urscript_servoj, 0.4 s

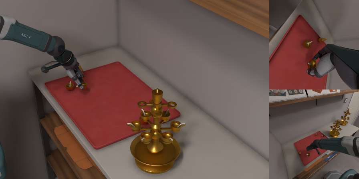R joints -16 9 118 20 -54, 541 122 58, 27 -43 -86, 51 82 -25, 18, tips 15 24 124, 15 69 125, 6 44 68. Torso joints 491. Base. Camera -29 -1129 930, 46 70 -55, 83 -55 0
servoj([-0.2858, 0.1526, 2.0581, 0.3537, -0.9363])
rq_move(208)
set_thumb([0.015, 0.024, 0.124])
set_index([0.015, 0.069, 0.125])
set_middle([0.006, 0.044, 0.068])
set_torso([0.491])
set_base([0.000, 0.000, 0.0000])

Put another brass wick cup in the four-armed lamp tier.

servoj([-0.1202, 0.0427, 2.0411, 0.4771, -0.9484])
rq_move(247)
set_thumb([0.015, 0.032, 0.122])
set_index([0.016, 0.061, 0.123])
set_middle([0.006, 0.044, 0.065])
set_base([0.000, 0.000, -0.0002])
